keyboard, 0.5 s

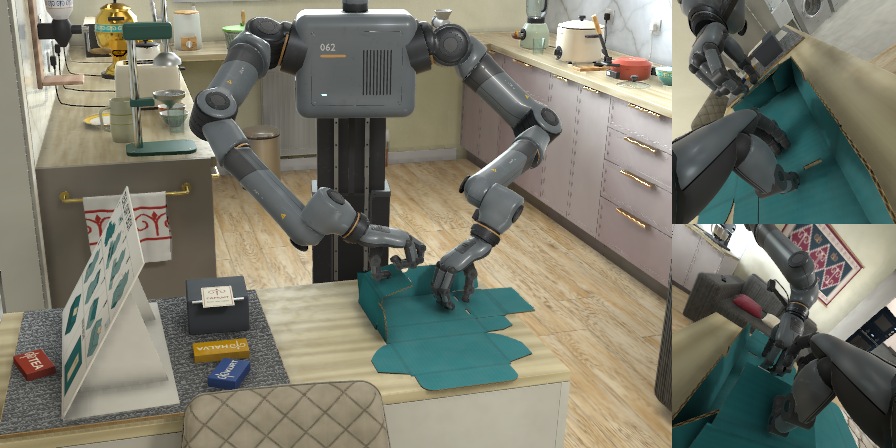R 138 718 1677, 31 95 3, 95 -31 7, 28, tips 17 16 107, 27 77 109, 6 44 75, -13 40 67. L 253 787 1708, 2 100 -6, 92 0 40, 37, tips 17 -20 123, 26 -73 124, 6 -73 124, -15 -73 121. Base. Camera 1686, 0 34 94, 100 0 0

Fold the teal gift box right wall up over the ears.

R> d1 f36 k1 j12 z2 thumb 0 -1 1 L> z7 thumb 0 -2 0 index 0 0 1
